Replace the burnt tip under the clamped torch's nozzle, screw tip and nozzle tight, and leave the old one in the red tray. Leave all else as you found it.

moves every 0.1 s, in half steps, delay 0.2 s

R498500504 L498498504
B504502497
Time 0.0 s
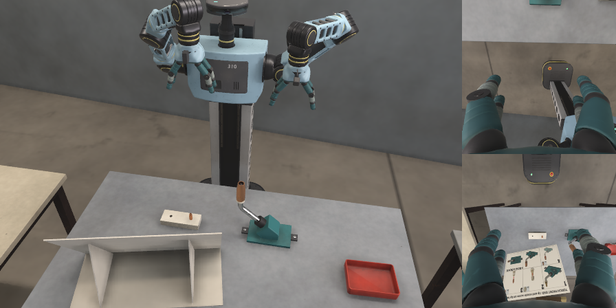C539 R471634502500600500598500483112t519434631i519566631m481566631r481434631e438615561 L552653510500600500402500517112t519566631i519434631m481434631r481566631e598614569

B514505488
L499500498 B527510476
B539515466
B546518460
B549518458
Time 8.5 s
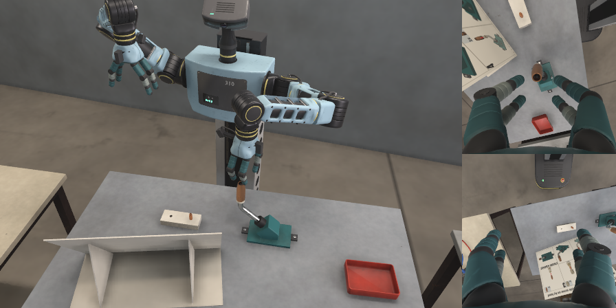C539 R426635503500600500593500464112t519434631i519566631m481566631r481434631e401613567 L511676448500600500553500585044t519530631i519470631m481470631r481530631e575644483

R398572581 L506546491500516500500t500488497i500517496m500517496r500483496
R392578586 L502546496500516500500t500496500i500504500m500504500r500496500
R393578585 L499546498500516500500t500487496i500520494m500520494r500480494
R403572578 L499546498500516500500t500504501i500495501m500495501r500505501
R424556563 L500544500500514500500t500504501
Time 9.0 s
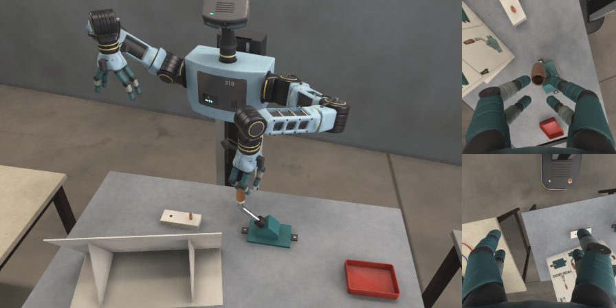C539 R407648518500600499593499464112t519434631i519566631m481566631r481434631e387623583 L513686445500600500563500578027t519523630i519479630m481479630r481521630e577648483

R447540547 L501540502500514500500t500504502i500495502m500499503r500501503
R471522528 L503526500t500501501i500497502m500502502r500498502
L503512500498506501500t500500501i500499501m500503501r500497501
Lt500501500m500505500r500495500
Lm500506500r500494500
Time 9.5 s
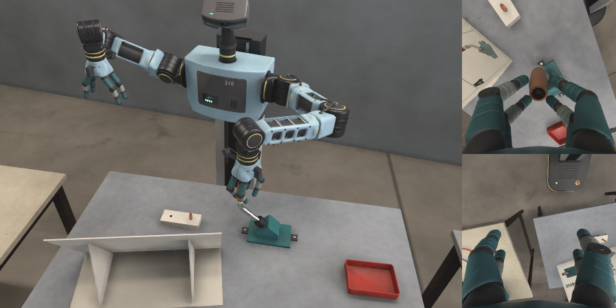C539 R394659529500600500593499464112t519434631i519566631m481566631r481434631e379639595 L512694445500600500570500571031t519524631i519476631m481481631r481519631e578652482

hold
Lm500506500r500495500
Lm500506500r500494500
Lm500506500r500494500
Lm500506500r500494500
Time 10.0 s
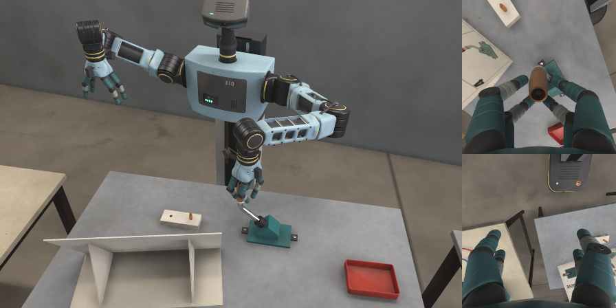C539 R393659529500600500593500464112t519434631i519566631m481566631r481434631e379639595 L512694445500600500571500571032t519525631i519476631m481488631r481513631e578652482

Lm500505500r500494500
Lt500482494i500527489m500523486r500477486
Lt500495500i500505500m500503500r500497500
Lt500497501i500499501m500502500r500498500
Lt500489496i500519492m500521488r500479488
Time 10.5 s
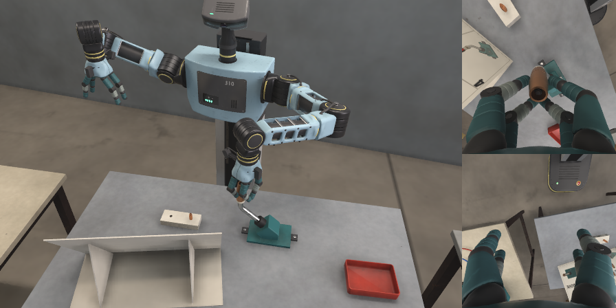C539 R393659529500600500593500464112t519434631i519566631m481566631r481434631e379639595 L512694445500600500571500571021t519518630i519481630m481495631r481505631e578652482

Lt500472485i500542473m500541465r500459465
Lt500462472i500553449m500548439r500452439
Lt500464474i500552450m500547441r500453441
Lt500464475m500548441r500452441
Li500552449
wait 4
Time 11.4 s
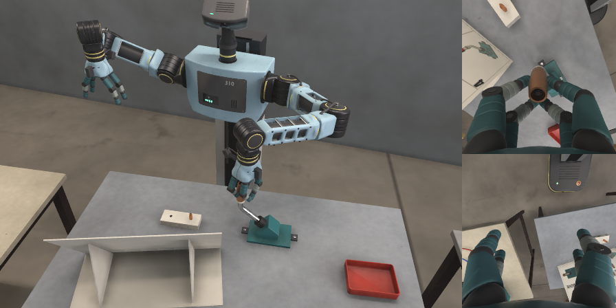C539 R393659529500600500593500464112t519434631i519566631m481566631r481434631e379639595 L512694445500600500571500571018t519516629i519482630m481496631r481504631e578652483

R503498500 L503498500
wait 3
L505498504502468499500
L509498509502434499500
L510498515502394499500e509490506
L511498519500368500500
L508498521500354500500
L502498523500348500500
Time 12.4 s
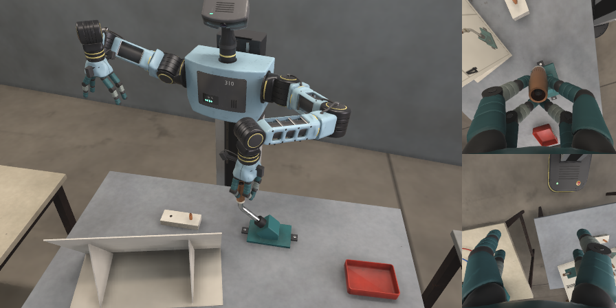C539 R393659529500600500593500464112t519434631i519566631m481566631r481434631e379639595 L513694446500600500547500588018t518516629i519482630m481496631r481504631e579652483

L497498524501346502500
L493498522501346502500e498488501
L488498518501346502500e492488499
L484498516503346500500e486484498
L481498511503346500500
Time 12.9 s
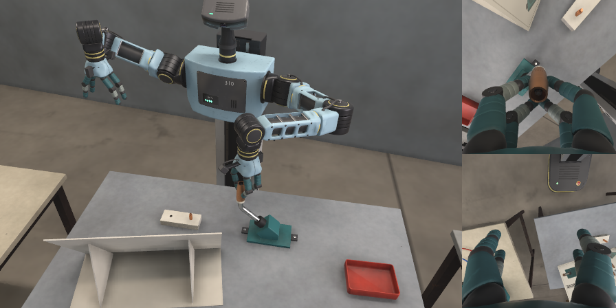C539 R393659528500600500593500464112t519434631i519566631m481566631r481434631e379639595 L513694451500600499443500582018t518516629i519482630m481496631r481504631e581650484

L480498507500346500500
L481498501500348500500
L480498497500348500500
L483498490500348500500e477484494
L485498486500348500500
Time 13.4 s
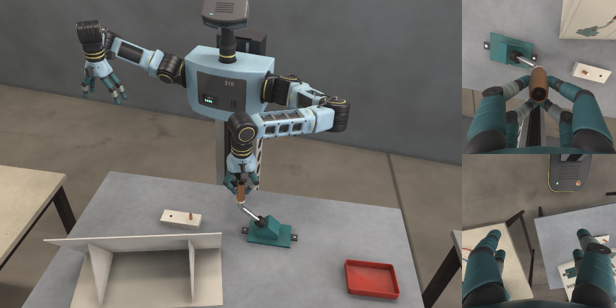C539 R393659528500600500593500464112t519434631i519566631m481566631r481434631e379639595 L508694453501600500401501484018t518517629i519482630m481496631r481504631e578648483

L488498484498348501500
L493498480498348501500
L498498480498348501500
L504498478500348500500e488488501
L508498480500348500500e492486503
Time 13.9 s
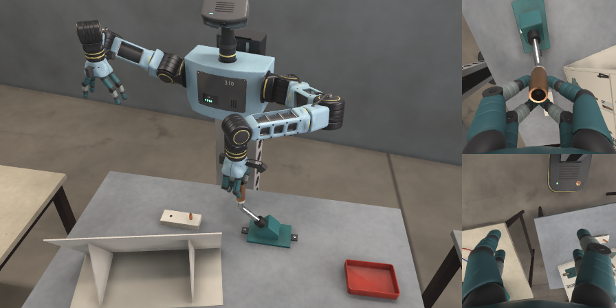C539 R393659528500600500593500464112t519434631i519566631m481566631r481434631e379639595 L505694449500600500472500404018t518516629i519482630m481496631r481504631e574645482

L513498481500348500500e495486503
L517498483499348498500
L521498488499356498500t500471483i500545465m500543459r500457459
L514498492499398498500t500489496i500519492m500518490r500482490
Lt500501500i500499500m500499500r500501500
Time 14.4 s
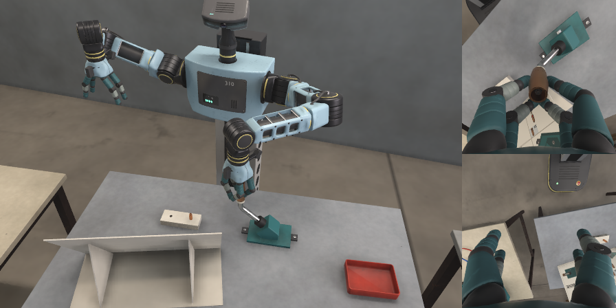C539 R394659528500600500593500464112t519434631i519566631m481566631r481434631e379639595 L506694445500600501574501433018t518516629i519482630m481496631r481504631e573643483

Lt500503500i500497500m500497500r500503500
Lt500504500i500495500m500495500r500505500
L501500502500500500500t500507500i500495500m500486499r500514499
Lt500507502i500495501
Lt500503502i500500501m500489500r500511500
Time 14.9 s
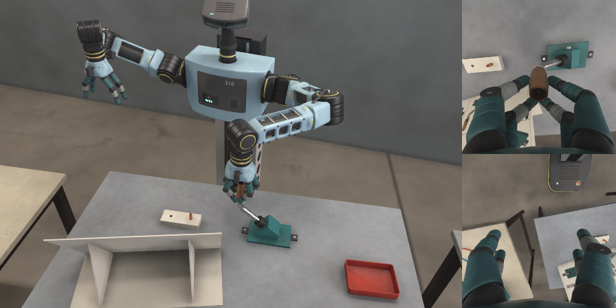C539 R394659528500600500593500464112t519434631i519566631m481566631r481434631e379639595 L508694443500600500596500472025t518520629i519479631m481492631r481508631e573642483

L502498503500508500500i500500501m500492500r500508500
L495498506500550500500t500498500
L487498509498598501500m500496500r500504500
L483500514498634501500
L487500519500648500500e495506496
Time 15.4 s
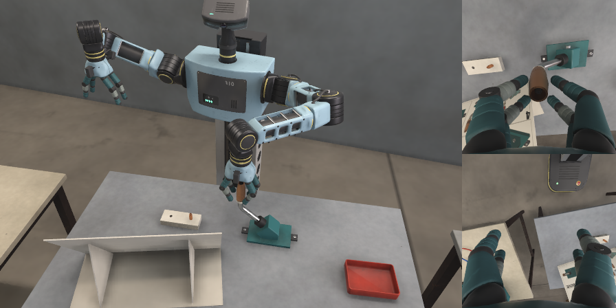C539 R394659529500600500593500464112t519434631i519566631m481566631r481434631e379639595 L508694444500600500594500465033t518525631i519476631m481477631r481522631e573642483

L492500523500650500500e498506497
L496498525500652500500e502504499
L500498524500652500500
L506500525500652500500
L510500525500650500500
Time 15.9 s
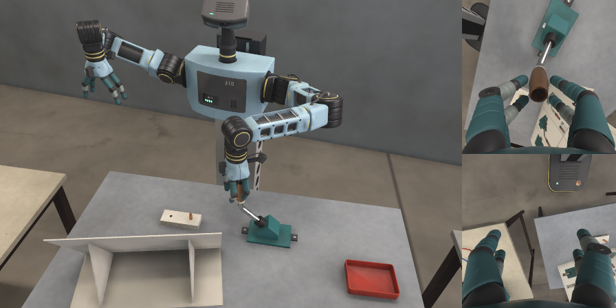C539 R393659528500600500593500464112t519434631i519566631m481566631r481434631e379639595 L505694447500600500517500401032t518524631i519476632m481475631r481525631e573644482

L515500521500650500500
L520498518501650502500
L522500514501652502500e521510505
L526500509500652500500e522508507
L527500503500652500500e519508506
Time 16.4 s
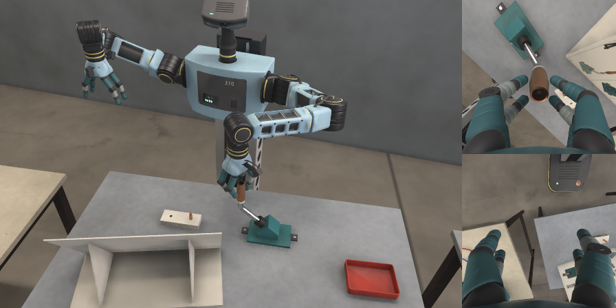C539 R393659528500600500593500464112t519434631i519566631m481566631r481434631e379639595 L506694452500600500419500442032t518524631i519476632m481475631r481525631e576647483

L525498497500650500500e515510504
L523498491500652500500e511512502
L521500488500652500500e508510501
L518500485500652500500
L513498481500650500500
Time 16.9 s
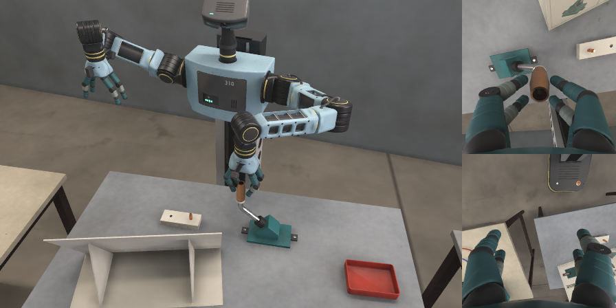C539 R394659528500600500593500464112t519434631i519566631m481566631r481434631e379639595 L511694452500600500412500548032t518524631i519476632m481475631r481525631e580649484

L509498479500650500500t500495500i500506499m500505500r500495500
L504500478498652501500
L498500480498644501500t500495500i500506499e488504494
L498500487500602500500t501500500i500504500m500505500r500495500
L498498494500554500500t500492497i500512496m500511496r500489496
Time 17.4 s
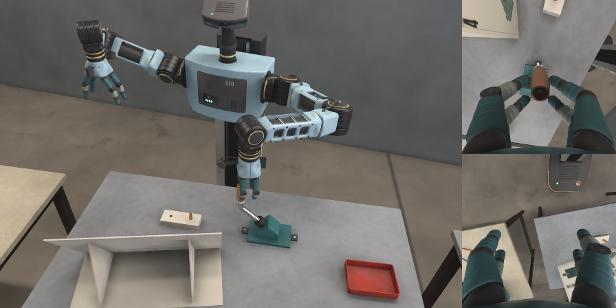C539 R394659528500600500593500464112t519434631i519566631m481566631r481434631e379639595 L514693448500600500505500600026t518521631i519479631m481478631r481522631e580651484

Lt500476489i500534482m500533482r500467482
Lt500465479i500548463m500545465r500455465
Lt500470483i500543469m500532476r500468476
L502498503500492500500t500476489i500536478m500520487r500480487
L504498509500450500500t500483493i500529485m500513493r500487493
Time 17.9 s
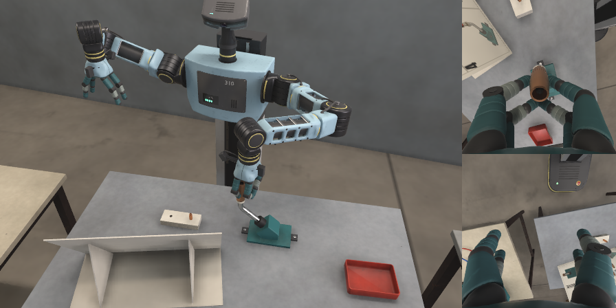C539 R394659528500600500593500464112t519434631i519566631m481566631r481434631e379639595 L513694446500600500549500587019t519518630i519482631m481495625r481505625e579651483

L504498517500404500500t500489496i500521491m500505498r500495498
L503498522500368500500t500490497i500519492m500503499r500497499
L500498524500356500500t500487496i500522490m500507497r500493497e506490505
L496498525500352500500t500483494i500526488m500511494r500489494
L489498522500352500500t500481492i500529485m500515492r500485492
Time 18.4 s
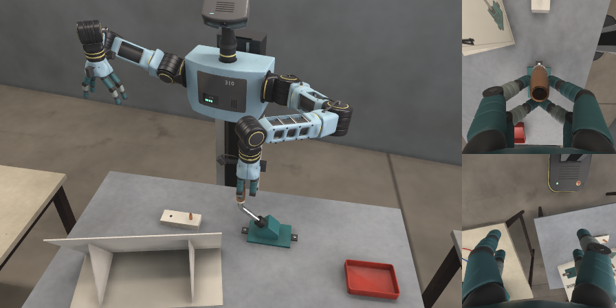C539 R394659528500600500593500464112t519434631i519566631m481566631r481434631e379638595 L514694448500600500507500600020t519519630i519482631m481494626r481506626e580651484

L485498520501352502500t500479491i500531483m500517490r500483490
L482498515501352502500t500478489i500534480m500519488r500481488
L480498509500352500500t500477490e485488496
L477498506500352500500t500478490i500533481m500518489r500482489e479482495
L478498501500352500500e479484495
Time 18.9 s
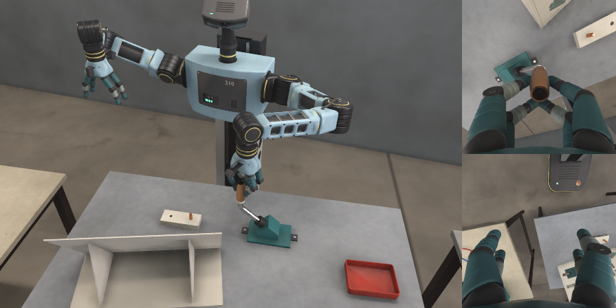C539 R394659529500600500593500464112t519434631i519566631m481566631r481434631e379639595 L512694452500600500415500552019t518518630i519483630m481495626r481505626e581650484

L479498495500352500500e479488495
L480498489500352500500e477488494
L482498485500352500500e474486494
L487498482500352500500t501479491m500517489r500483489e478486496
L492498479500352500500
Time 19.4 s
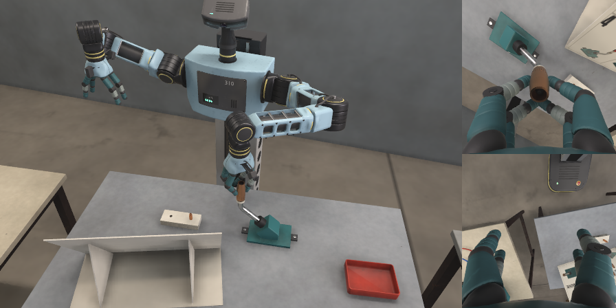C539 R393659529500600500593500464112t519434631i519566631m481566631r481434631e379639595 L507694452500600500414500448019t518518630i519482630m481495626r481505626e576647483

L498498477500352500500
L503498476499352498500
L508498477499352498500
L514498478499352498500
L519498482500352500500e501486504
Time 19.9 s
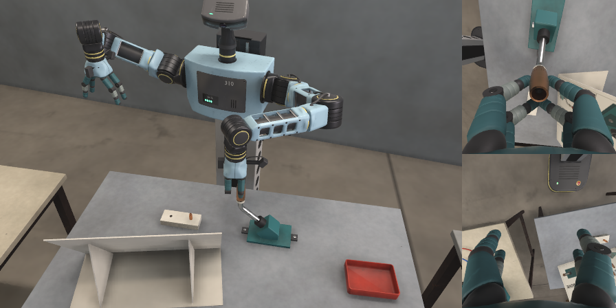C539 R393659529500600500593500464112t519434631i519566631m481566631r481434631e379639595 L504693448500600501507501400019t519518630i519482631m481495626r481505626e573644482

L521498485500358500500
L519498492500388500500
L515498497500424500500t500485494i500526488m500513493r500487493
L510498500500460500500t500495499i500509497m500504498r500496498
Lt500501500i500499500m500499500r500501500
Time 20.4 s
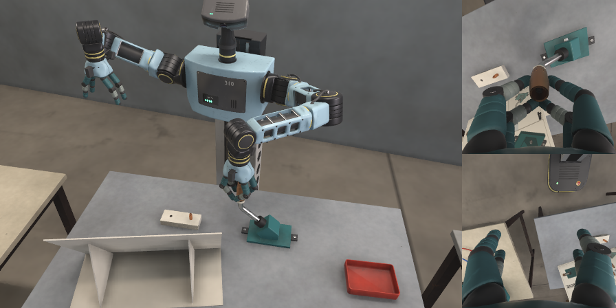C539 R393659528500600500593500464112t519434631i519566631m481566631r481434631e379639595 L507693444500600500590500456019t519518630i519482631m481495626r481505626e573642483

Lt500503500i500498500m500498500r500502500
Lt500502500
hold
L501500502500508500500t500503500i500497499m500497500r500503500
L493500505500550500500t500501500
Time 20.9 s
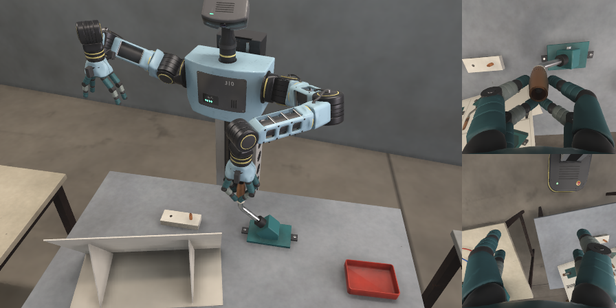C539 R393659528500600500593500464112t519434631i519566631m481566631r481434631e379639595 L508693444500600500596500472025t519521630i519479631m481492626r481508626e573642483

L487500509498598501500
L484498516498634501500t500501500i500499500m500492502r500509502
L487498519498648501500i500499501m500489504r500511504
L492500523499652498500t500502501m500489504r500511504e498508497
L494500523500652500500m500491503r500508503e502506499
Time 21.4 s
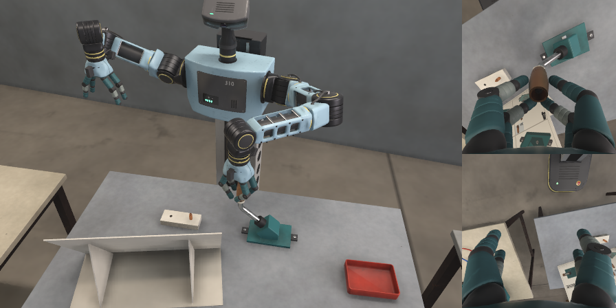C539 R393659528500600500593500464112t519434631i519566631m481566631r481434631e379639595 L506693445500600500574500433029t519522630i519476630m481489627r481511627e573643483

L500500527500652500500r500505501e504506499
L506498525500650500500e511508502
L512498524500650500500r500502500e514508502
L517498520500650500500m500499500
L520498518501652502500m500499500
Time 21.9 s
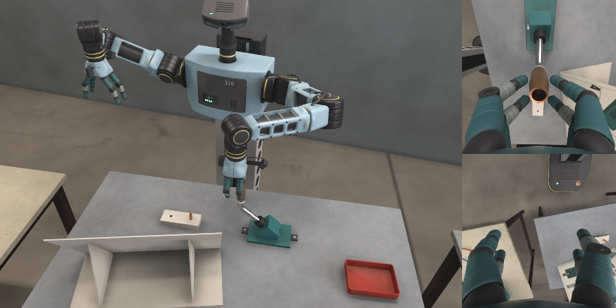C539 R393659528500600500593500464112t519434631i519566631m481566631r481434631e379639595 L505693449500600500472500404032t519524631i519476631m481477631r481523631e574645482

L522500514501652502500
L526500509500652500500
L527500503498652501500
L525500497498650501500e519508506
L523500494500650500500
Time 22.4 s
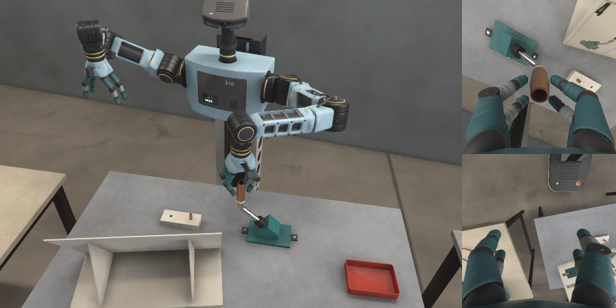C539 R393659528500600500593500464112t519434631i519566631m481566631r481434631e379639595 L508693453500600500401500483032t519524631i519476631m481476631r481524631e578648483

L521500488500652500500
L517498483500652500500
L513500481500652500500
L509498479500650500500t500495500i500505500m500505500r500496500e492504496
L502500479500652500500e489502495
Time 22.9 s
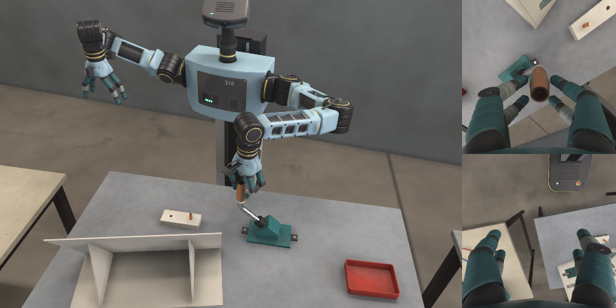C539 R394659528500600500593500464112t519434631i519566631m481566631r481434631e379639595 L513693451500600500442500582032t519524631i519476631m481476631r481524631e581650484

L498498480500644500500t500495500i500505500
L498500487498602501500t499500500i500505500m500505500r500496500
L500500493498554501500i500501500r500496500
Lt500485494i500522491m500520492r500480492
Lt500472486i500539477m500536478r500464479
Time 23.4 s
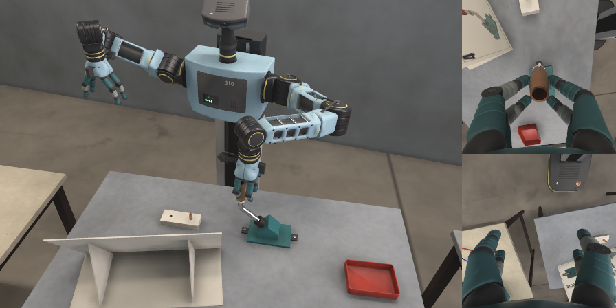C539 R393659528500600500593500464112t519434631i519566631m481566631r481434631e379639595 L513693446500600501542499591025t519520631i519480631m481481631r481520631e579651483

Lt500476489i500535480m500529482r500471483
L501498504500490500500t500482493i500527487m500512494r500489494
L502496510500450500500t500487496i500520492m500505498r500496499
L504496517500404500500t500488497i500519492m500504499r500497499
L503498522500370500500i500518493m500504499r500497499
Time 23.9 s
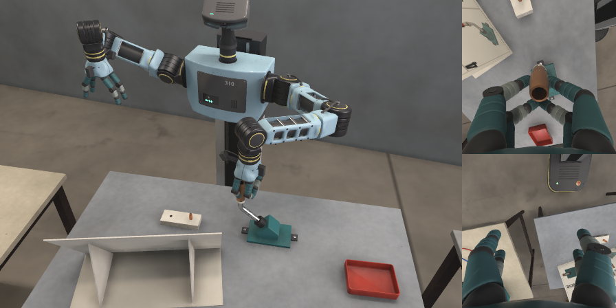C539 R394659528500600500593500464112t519434631i519566631m481566631r481434631e379639595 L513694446500600500548500588020t518518630i519482631m481495626r481506626e579651483

L498498526500356500500t501486495i500521491m500506497r500494497e505490504
L493498525500352500500t501485495i500522491m500508496r500493497e502488503
L489498522500352500500e500486503
L484498519501352502500t500484494r500492496e492490499
L482498515501352502500i500523490m500508496e488492496
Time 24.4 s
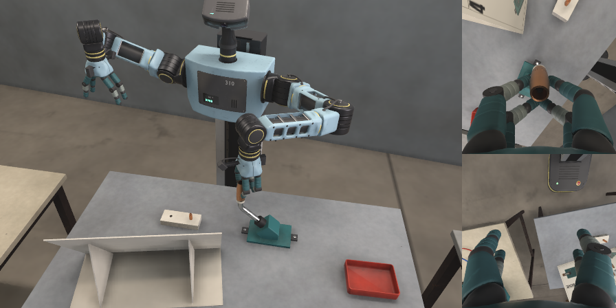C539 R394659529500600500593500464112t519434631i519566631m481566631r481434631e379638595 L514693450500600500464500593021t518519631i519482631m481494627r481507627e581650484

L480498509500352500500e485488496
L479498505500352500500t500486495i500521491m500506497r500494497e479484495
L477498499500352500500i500520492r500495498
L478498493500352500500
L480498489500352500500t501487496i500519493m500505498r500496498
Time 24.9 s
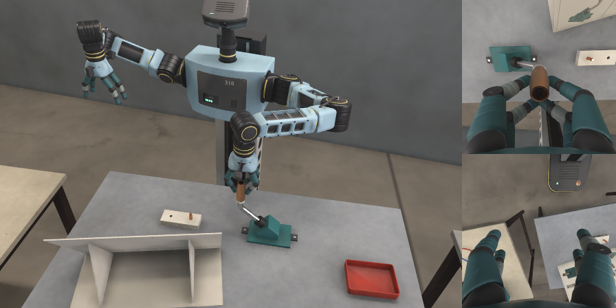C539 R393659529500600500593500464112t519434631i519566631m481566631r481434631e379638595 L510693453500600500401500511020t518518631i519482631m481494627r481506627e579648484

L484498484500352500500t501488496m500504498
L487498482500352500500i500518493r500497498
L492500479500352500500t500489496i500517493m500503499r500498499e482486498
L498500477500352500500t500490497i500517494m500502499
L503500476500350500500i500516494r500498500
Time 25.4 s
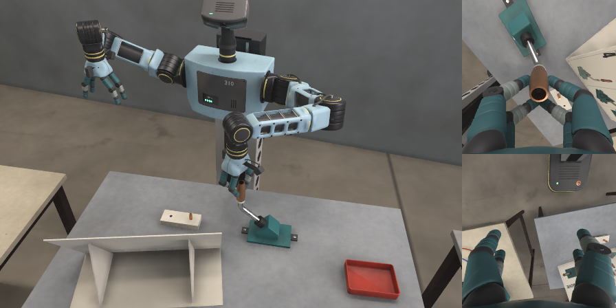C539 R393659529500600500593500464112t519434631i519566631m481566631r481434631e379639595 L505693451500600501444501417021t518518631i519481631m481494627r481507627e574646482

L508498477499352498500
L512498479499352498500m500502499
L519498482500352500500m500501499r500498499
L521500488500358500500t500491497i500515494r500499499e506488505
L519500492500386500500i500514495m500500499r500500499
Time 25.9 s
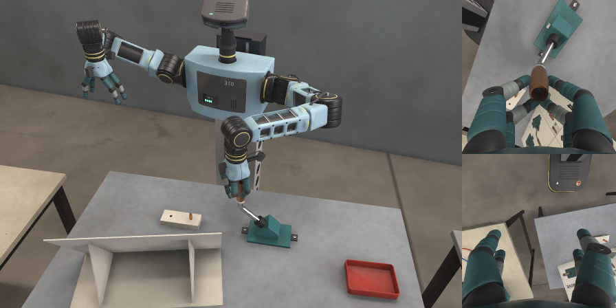C539 R393659528500600500593500464112t519434631i519566631m481566631r481434631e379639595 L505693446500600500548500412021t518518631i519481631m481494627r481507627e572644482

L515500497500424500500t500494498i500511497m500500501r500501500
L510498500500460500500t500498499i500504499m500500501r500500501
Lt500501500i500499500m500499500r500501500
Lt500503500i500497500m500497500r500502500
Lt500503500i500497500r500503500
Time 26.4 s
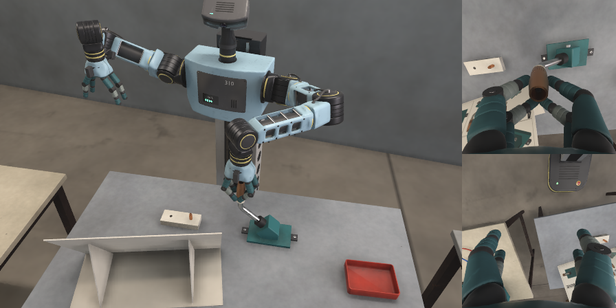C539 R393659528500600500593500464112t519434631i519566631m481566631r481434631e379639595 L508693443500600500595500470022t518518631i519480632m481493628r481508627e573642483

L501500502m500497500
hold
Li500501500m500493502r500506502
L500500503500508500500t501503500i500498499m500488502r500511502
L495498506500550500500m500488503r500511503
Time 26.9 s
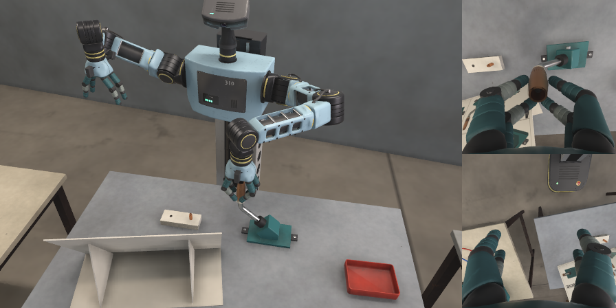C539 R394659528500600500593500464112t519434631i519566631m481566631r481434631e379639595 L508693443500600500596500472029t518522631i519477632m481490628r481511628e573642483

L488498511500598500500m500491502r500509502
L484498516498634501500i500499500
L487500519498648501500m500497501r500503501
L491500521498650501500e499506498
L494500523500650500500
